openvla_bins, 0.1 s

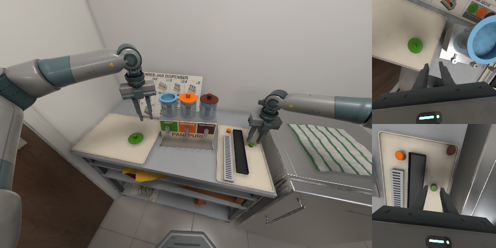R 374 92 688, 0 74 67, 98 13 -15, 41. L -189 -34 591, 0 74 68, 96 -19 20, 34. Base. Head 2 42. Camera 581, 0 -74 -67

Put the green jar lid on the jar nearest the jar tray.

128 128 128 128 128 128 81 115 136 140 128 132 131 67 128 128 128 128 128
